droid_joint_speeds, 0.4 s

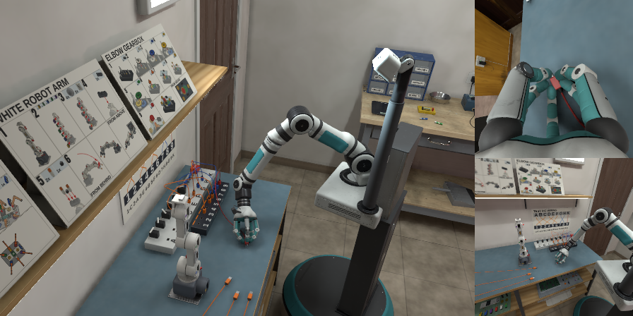R joints -37 51 101 67 58 33, 353 467 23, -51 60 -62, 40 -47 -78, 20, tips 0 -19 145, 16 -5 144, 13 12 144, -14 12 144, -17 -5 144. Torso joints 622. Base. Camera -298 1647 1289, 44 -72 -53, -84 -55 5

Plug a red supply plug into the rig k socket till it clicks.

[0.01, 0.01, -0.01, -0.01, 0.00, 0.00, 0.88, 0.000, 0.000, 0.000, 0.000, 0.000, 0.000, 0.001, -0.001, -0.003, 0.000, 0.000, 0.000, 0.000, 0.000, 0.000, 0.000, 0.000, 0.000, 0.000]
